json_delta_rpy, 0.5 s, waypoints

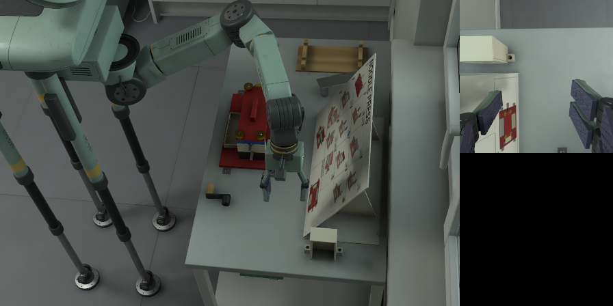R 693 -292 173, 0 -22 -98, -100 2 0, 75. Base. Camera 840 -1179 1560, -17 57 -80, 98 15 -11

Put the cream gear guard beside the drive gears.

{"arm": {"position": {"x": 84.4, "y": -60.5, "z": -29.0}, "rotation": {"roll": 11.4, "pitch": -0.2, "yaw": 0.9}}, "base": {"forward": -0.2, "left": 0.2, "turn_left": 0.0}}
